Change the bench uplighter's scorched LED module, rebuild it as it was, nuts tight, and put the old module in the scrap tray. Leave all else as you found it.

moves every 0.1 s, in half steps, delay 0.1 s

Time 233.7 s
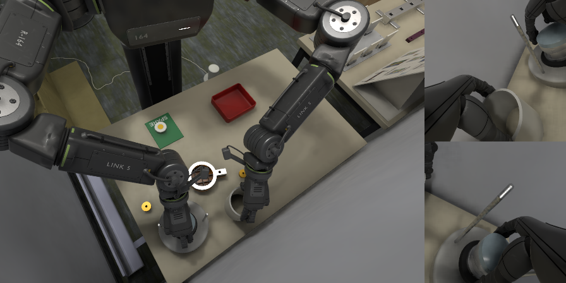C565 R498659267500600500522500403073t512497605i520582606m505582606r492534556l482533550e427578298 L538655281500600500497500600079t513508604i520417606m505418606r491464547l482465543e577579361

Rt500504500i500496500m500496500 Li500499500m500499500
Rt500504500i500496500m500495500 Lt500501500i500499500m500498500
Rt500504500i500496500m500495500 Lt500501500i500499500m500498500
Rt500504500i500496500m500495500 Lm500497500
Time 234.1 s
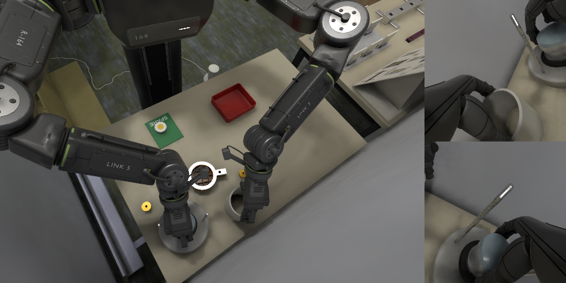C565 R498659267500600500522500403062t512502605i520577606m505576606r492534556l482533550e427578298 L538655281500600500497500600081t512512603i520414605m505415605r491464547l482465543e577579361

Rt500504500i500496500m500495500 Lt500501500
Rt500504500i500496500m500495500
Rt500501500i500496500m500495500
Rt500499500i500496500m500500499 Li499501500
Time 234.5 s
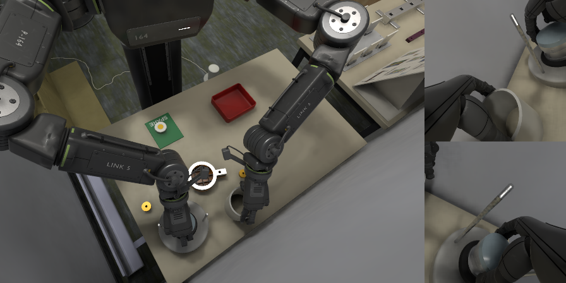C565 R498659267500600500522500403053t513506605i520571606m505571606r492534556l482533550e427578298 L538655281500600500497500600081t512513602i520413605m505413606r491464547l482465543e577579361

Rt500501500i500501500m500499500
Rt500508500i500499500m500497499r500500499
Rt501515499i500497499m500494499r500500497l500500498 Lt500499501
Rt501516499i499493500m500492499l501500498
